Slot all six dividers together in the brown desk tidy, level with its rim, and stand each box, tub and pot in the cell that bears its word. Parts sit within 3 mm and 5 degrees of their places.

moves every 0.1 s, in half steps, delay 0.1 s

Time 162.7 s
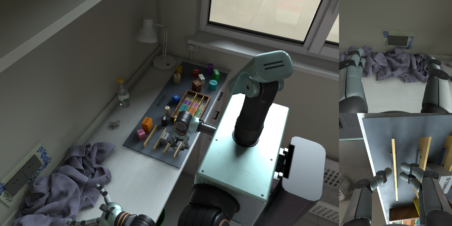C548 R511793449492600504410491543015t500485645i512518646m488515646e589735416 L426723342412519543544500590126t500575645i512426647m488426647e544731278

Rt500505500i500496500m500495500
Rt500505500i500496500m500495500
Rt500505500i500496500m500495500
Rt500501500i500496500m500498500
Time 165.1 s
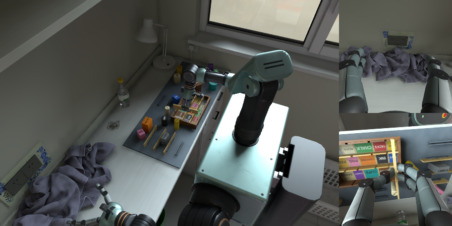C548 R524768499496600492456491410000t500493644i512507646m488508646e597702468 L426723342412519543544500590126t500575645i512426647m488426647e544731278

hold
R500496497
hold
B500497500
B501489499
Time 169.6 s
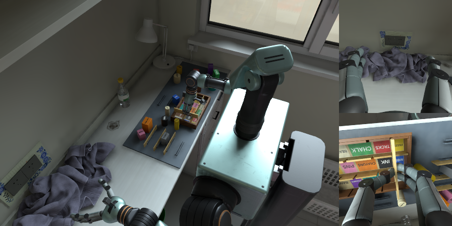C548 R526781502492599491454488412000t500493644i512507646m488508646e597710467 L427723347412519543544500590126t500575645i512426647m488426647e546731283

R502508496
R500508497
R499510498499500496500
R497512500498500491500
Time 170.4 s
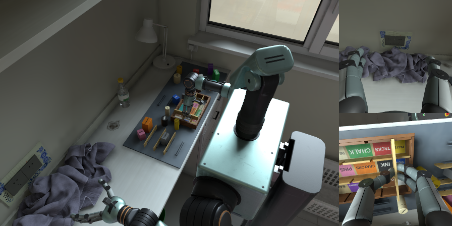C548 R526785502496599490454489412000t500493644i512507646m488508646e593713465 L428723347412519543544500590126t500575645i512426647m488426647e546731283

R500510497
R500518497
R500524500
R500522500499500498500
R500522497
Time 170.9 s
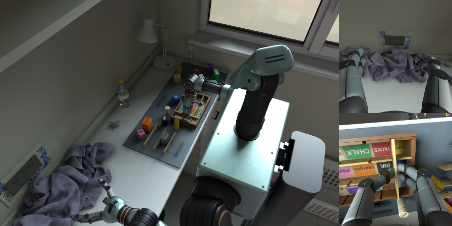C548 R526788502496599489454489412000t500493644i512507646m488508646e592715463 L427723347412519543544500590126t500575645i512426647m488426647e546731283

R499518498
R500516500
R500514500
Rt500526484i500476485m500476486
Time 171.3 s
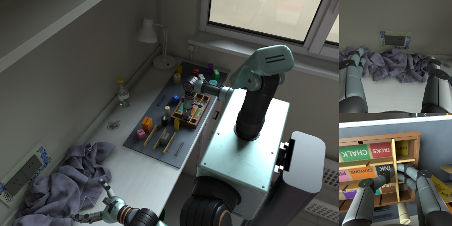C548 R526791502496599489454489412000t500493644i512507646m488508646e590717462 L428723347412519543544500590126t500575645i512426647m488426647e546731283

hold
R502508499
R502502499
hold
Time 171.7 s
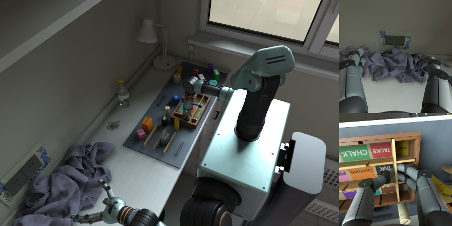C548 R526791502496599489454489412000t500493644i512507645m488508645e590717462 L428723347412519544544500590126t500575645i512426647m488426647e546731283

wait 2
R502500499t500514493i500487494m500487494
Rt500501500i500499500m500499500
Rt500499500i500501500m500501500
R502498499t500497500i500502500m500502500
Rt500497499i500503499m500503499
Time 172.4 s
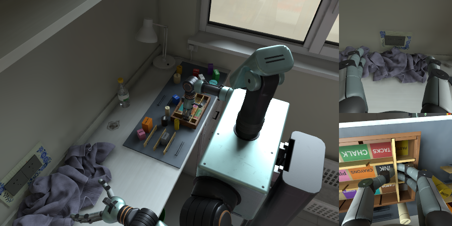C548 R526791502497599489454489412001t500491645i512509646m488509646e590717462 L427723347412519543544500590126t500575645i512426647m488426647e546731283

R500492497t500492500i500509500m500508500
R500482497t500483501i500517501m500517501
R502466499t500478501i500522501m500521501
R500446497501504502500t500482501
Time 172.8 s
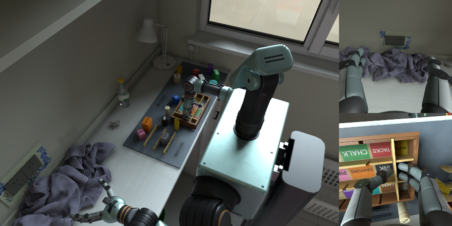C548 R526790502497599489454489412017t500483645i512517646m488517646e591716463 L427723347412519543544500590126t500575645i512426647m488426647e546731283

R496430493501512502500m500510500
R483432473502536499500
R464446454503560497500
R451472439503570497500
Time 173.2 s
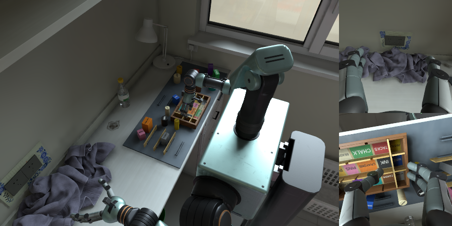C548 R524777500495599491443490418051t500466646i512533647m488533647e595710467 L427723347412519543544500590126t500575645i512426647m488426647e546731283

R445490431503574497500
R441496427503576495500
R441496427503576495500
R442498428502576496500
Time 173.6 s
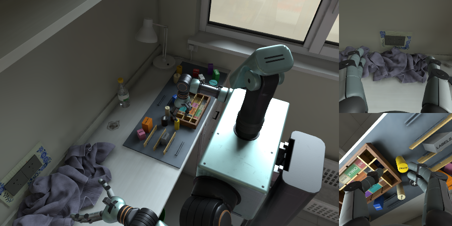C548 R513774487495600496410493458052t500465646i512534647m488534647e589720459 L427723347412519543544500590126t500575645i512426647m488426647e546731283

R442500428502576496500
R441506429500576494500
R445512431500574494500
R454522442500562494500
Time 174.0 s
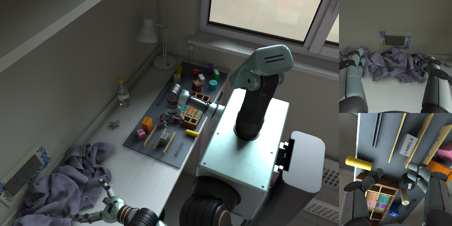C548 R500774473497600500401497511052t500465646i512534647m488534647e574731442 L427723347412519543544500590126t500575645i512426647m488426647e546731283

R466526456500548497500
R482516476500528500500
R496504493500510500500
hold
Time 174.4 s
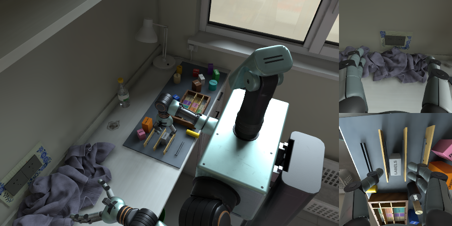C548 R493779463500600500411500546052t500465646i512534647m488534647e563735430 L427723347412519543544500590126t500575645i512426647m488426647e546731283

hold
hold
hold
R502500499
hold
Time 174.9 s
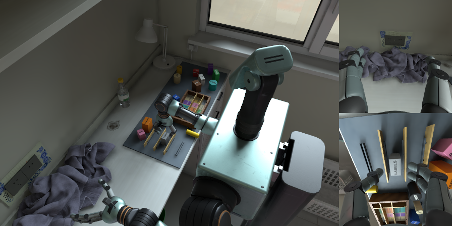C548 R493779463500600500411500546052t500465646i512534647m488534647e563735430 L427723347412519543544500590126t500575645i512426647m488426647e546731283

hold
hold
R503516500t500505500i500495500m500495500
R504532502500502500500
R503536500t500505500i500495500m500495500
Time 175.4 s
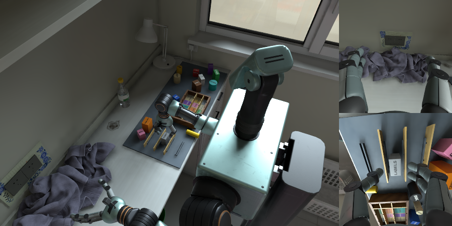C548 R493780464500600500411500546050t500466646i512533647m488533647e563735430 L427723347412519543544500590126t500575645i512426647m488426647e546731283

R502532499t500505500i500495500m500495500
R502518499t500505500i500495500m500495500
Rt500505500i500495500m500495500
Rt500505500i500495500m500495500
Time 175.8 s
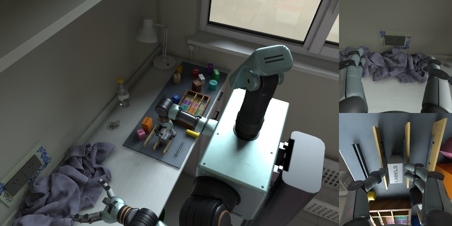C548 R493787464500600500412500547037t500472646i512527647m488527647e564735429 L427723347412519543544500590126t500575645i512426647m488426647e546731283

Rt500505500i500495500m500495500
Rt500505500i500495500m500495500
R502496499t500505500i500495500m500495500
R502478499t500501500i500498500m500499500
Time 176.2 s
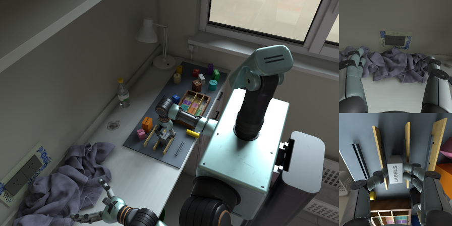C548 R493787464500600500412500547027t500478646i512521647m488522647e564735429 L427723347412519543544500590126t500575645i512426647m488426647e546731283

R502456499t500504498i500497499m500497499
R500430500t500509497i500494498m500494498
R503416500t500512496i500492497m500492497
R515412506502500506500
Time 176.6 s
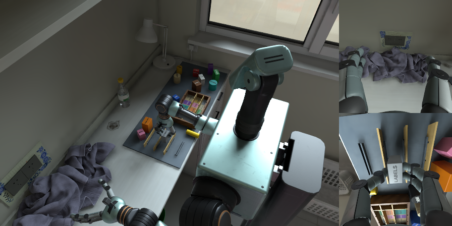C548 R493779464500600500412500547024t500479645i512520647m488521647e564735430 L427723347412519543544500590126t500575645i512426647m488426647e546731283

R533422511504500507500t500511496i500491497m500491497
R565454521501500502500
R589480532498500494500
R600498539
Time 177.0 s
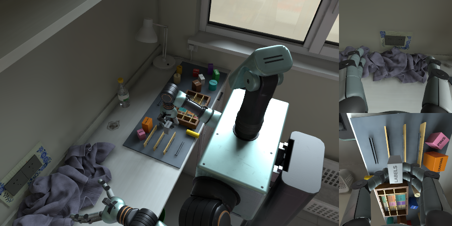C548 R500764466497600502412496547023t500480645i512520647m488520646e571733439 L427723347412519544544500590126t500575645i512426647m488426647e546731283

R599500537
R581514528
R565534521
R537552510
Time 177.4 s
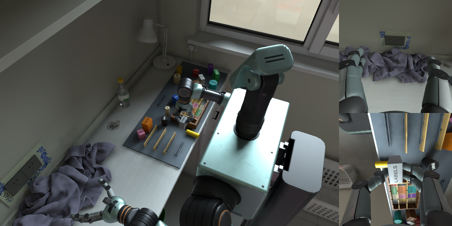C548 R519765474499600501412499547023t500480645i512520647m488520646e596719456 L428723347412519544544500590126t500575645i512426647m488426647e546731283

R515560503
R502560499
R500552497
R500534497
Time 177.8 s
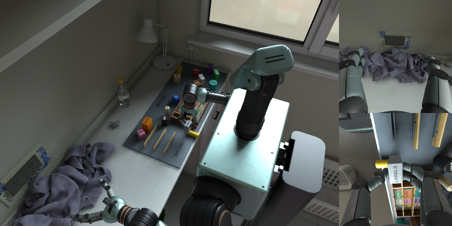C548 R524777475499600500412499547023t500480645i512520647m488520646e601719454 L427723347412519543544500590126t500575645i512426647m488426647e546731283

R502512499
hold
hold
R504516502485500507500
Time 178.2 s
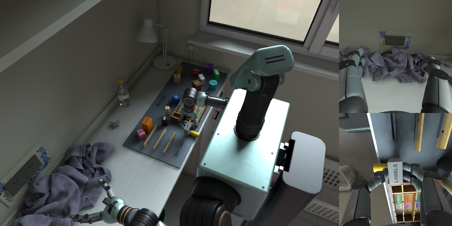C548 R524781475499600501412499547023t500480645i512520647m488520646e600721451 L427723347412519543544500590126t500575645i512426647m488426647e546731283

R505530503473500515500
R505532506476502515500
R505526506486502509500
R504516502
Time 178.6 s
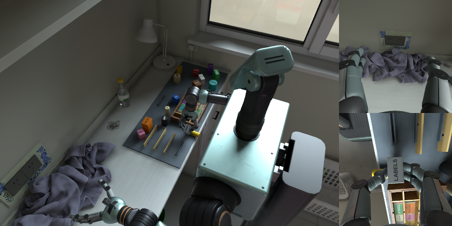C548 R524786475492599488412498547023t500480645i512520646m488520646e603717455 L427723347412519543544500590126t500575645i512426647m488426647e546731283

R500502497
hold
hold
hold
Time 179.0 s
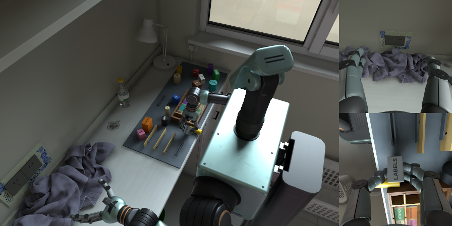C548 R524788475490599486412498547023t500480645i512520646m488520646e603717455 L427723347412519543544500590126t500575645i512426647m488426647e546731283

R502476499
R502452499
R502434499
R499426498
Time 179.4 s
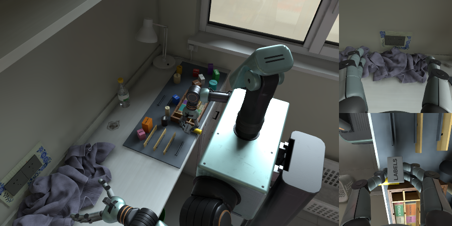C548 R525783476490599486412498547023t500480645i512520646m488520646e604714458 L427723347412519543544500590126t500575645i512426647m488426647e546731283

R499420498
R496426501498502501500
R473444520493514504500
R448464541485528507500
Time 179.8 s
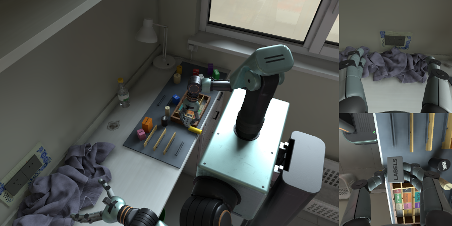C548 R524768476490598486412498548023t500480645i512520646m488520646e607701469 L427723347412519543544500590126t500575645i512426647m488426647e546731283

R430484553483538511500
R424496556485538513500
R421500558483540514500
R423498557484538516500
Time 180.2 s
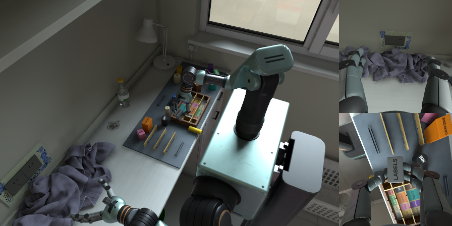C548 R511763486479595479426499567023t500480645i512520646m488520646e597707469 L427723347412519543544500590126t500575645i512426647m488426647e546731283

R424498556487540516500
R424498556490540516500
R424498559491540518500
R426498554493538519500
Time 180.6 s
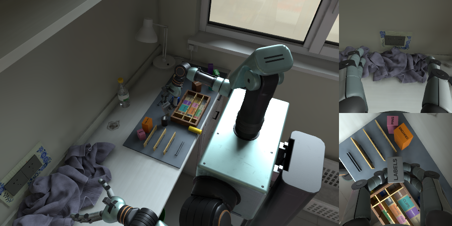C548 R493763499462590477448501586023t500480645i512520646m488520646e582713468 L427723347412519543544500590126t500575645i512426647m488426647e546731283

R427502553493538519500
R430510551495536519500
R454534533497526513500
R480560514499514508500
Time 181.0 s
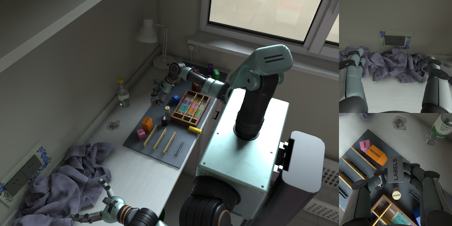C548 R477765511445582484473501596023t500480645i512520646m488520646e569714467 L427723347412519543544500590126t500575645i512426647m488426647e546731283

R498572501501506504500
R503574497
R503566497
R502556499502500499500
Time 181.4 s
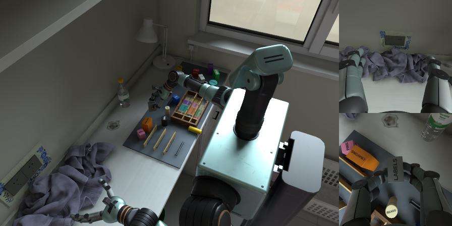C548 R475779513441580487479501598023t500480645i512520646m488520646e563717464 L428723347412519543544500590126t500575645i512426647m488426647e546731283

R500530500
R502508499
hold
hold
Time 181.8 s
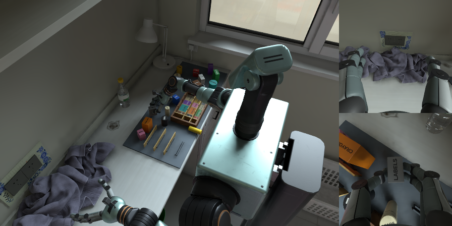C548 R475787513441580487479501598023t500480645i512520646m488520646e559717463 L427723347412519543544500590126t500575645i512426647m488426647e546731283

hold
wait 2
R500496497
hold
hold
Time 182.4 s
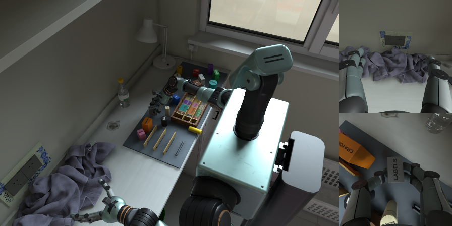C548 R475787513441580487480501598023t500480645i512520646m488520646e559717463 L427723347412519543544500590126t500575645i512426647m488426647e546731283

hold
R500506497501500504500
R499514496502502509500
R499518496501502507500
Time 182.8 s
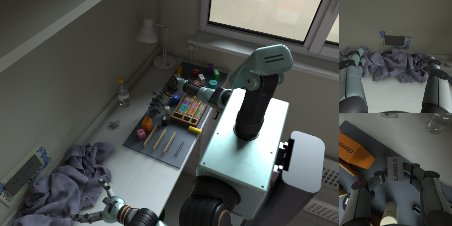C548 R474788513440579488480500598023t500480645i512520646m488520646e559717463 L427723347412519543544500590126t500575645i512426647m488426647e546731283

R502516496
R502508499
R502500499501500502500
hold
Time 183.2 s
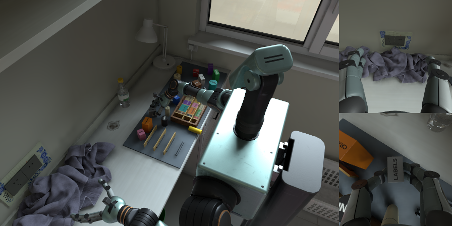C548 R474791512438578488480499598023t500480645i512520646m488520646e559717462 L427723347412519543544500590126t500575645i512426647m488426647e546731283

hold
Rt500508498i500493498m500494499
R502496499t500503499i500498499m500498499
R502494499t500499500i500501500m500501500
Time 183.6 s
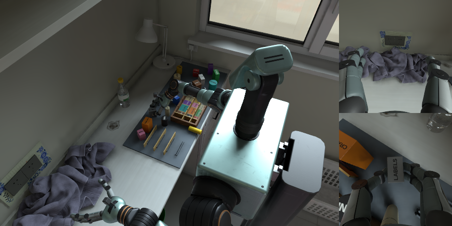C548 R474791512438577488480499598023t500480645i512520646m488520646e559718462 L427723347412519543544500590126t500575645i512426647m488426647e546731283

Rt500498500i500502500m500502500
R502494499t500497500i500503500m500503500
R503492497t500496500i500504500m500504500
R510478499t500493500i500507500m500507500
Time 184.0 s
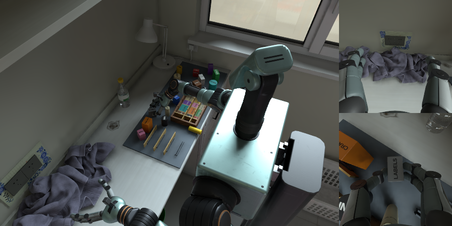C548 R474790513438577488480499598029t500477646i512523647m488523646e559718462 L427723347412519543544500590126t500575645i512426647m488426647e546731283

R520462502m500505500
R525450502m500504500
R527446501502498499500
R532446494510486499500t500499500
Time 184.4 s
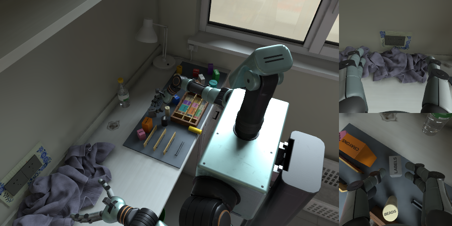C548 R478782513438577489480498598041t500471646i512529647m488528647e566718463 L427723347412519543544500590126t500575645i512426647m488426647e546731283

R538448484522472498500
R544460471533458496500
R546470461540450495500
R547480456542446494500
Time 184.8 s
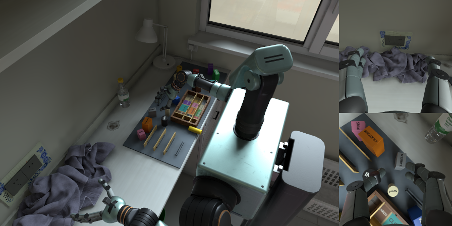C548 R486773509442581490459482589042t500470646i512529647m488529647e579716465 L427723347412519543544500590126t500575645i512426647m488426647e546731283

R548484455542444494500
R551492458542446494500
R555498459542446494500
R555504459542446494500
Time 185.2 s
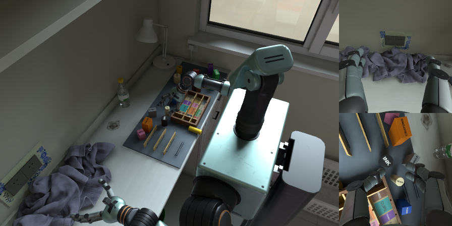C548 R497771501450586495427461557042t500470646i512529647m488529647e594712466 L427723347412519543544500590126t500575645i512426647m488426647e546731283

R553508461543446495500
R554510462542446494500
R556510464542446494500
R557512465543446492500
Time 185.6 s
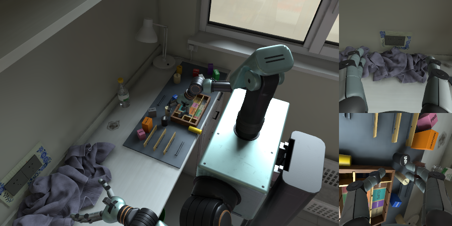C548 R509773493454589503412454510042t500470646i512529647m488529647e607704466 L427723347412519543544500590126t500575645i512426647m488426647e546731283

R558514467543446492500
R560516468542446494500
R559516471542446494500
R559518471543446495500
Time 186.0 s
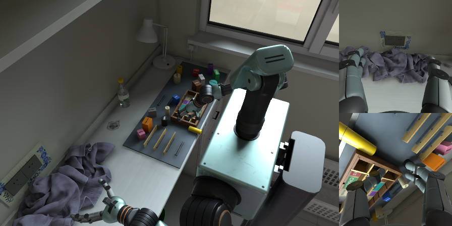C548 R521777487455588513415463462042t500470646i512529647m488529647e617692469 L427723347412519543544500590126t500575645i512426647m488426647e546731283

R558518472543446495500
R558518472543446492500
R558518472542448494500
R558520472537454495500
